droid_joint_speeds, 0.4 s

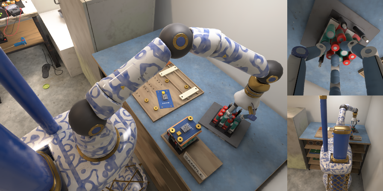R joints 2 56 -42 70 36 68 -146, 581 -241 948, -3 -1 -100, -19 98 0, 22, tips 0 -19 147, 17 10 147, -16 9 147. Torso joints 568. Base. Camera 16 -317 1597, 38 48 -79, 79 -61 2

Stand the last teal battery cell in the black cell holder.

[0.00, -0.01, 0.00, -0.01, -0.01, 0.02, 0.00, 0.82, 0.000, 0.000, 0.000, 0.000, 0.000, 0.000, -0.005, 0.001, -0.001, 0.000, 0.000, 0.000, 0.000]
